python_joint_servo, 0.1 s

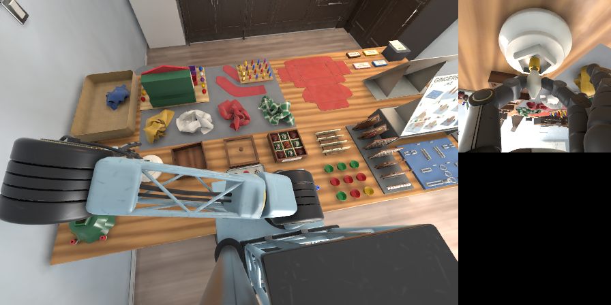R joints -85 58 -24 82 -2 68 47, 385 588 879, 19 -52 -83, 94 35 0, 21, tips 0 -24 176, 30 95 176, 0 20 177, -30 94 177. Torso joints 526. Base. Camera 1 194 1655, 43 -7 -90, -15 -99 0
arm.servo_j([-1.478, 1.007, -0.425, 1.429, -0.038, 1.192, 0.824])
arm.gripper.move(0.021)
arm.move_thumb(0.000, -0.024, 0.176)
arm.move_index(0.030, 0.095, 0.176)
arm.move_middle(0.000, 0.020, 0.177)
arm.move_ring(-0.030, 0.094, 0.177)
torso.move(0.526)
base.move(0.000, 0.000, 0.000)

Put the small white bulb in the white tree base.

arm.servo_j([-1.477, 1.006, -0.424, 1.430, -0.039, 1.189, 0.820])
arm.gripper.move(0.018)
arm.move_index(0.030, 0.095, 0.175)
